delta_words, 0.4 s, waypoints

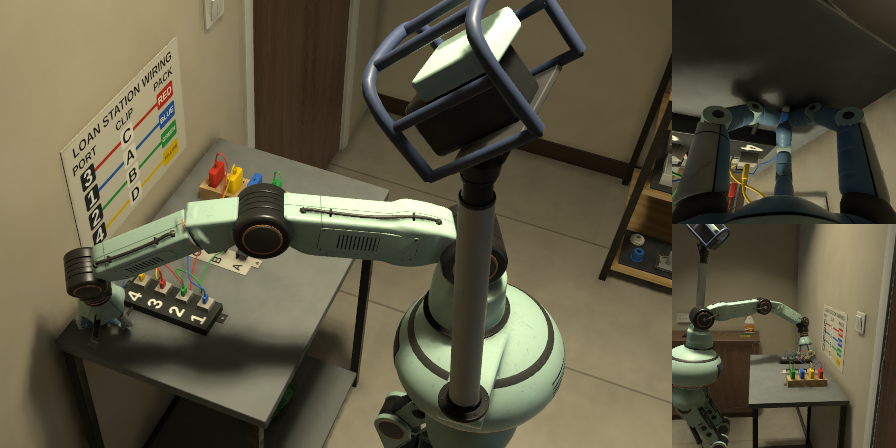R -391 1433 1138, 0 94 34, -87 -16 46, 9, tips 0 -14 132, 10 8 132, -9 5 130. Base. Camera 1435, 4 70 71, 100 -5 0

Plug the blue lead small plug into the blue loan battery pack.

R right 1 near 28 tipaway 0 close 4t500502499i498496498m500500501 B500500500
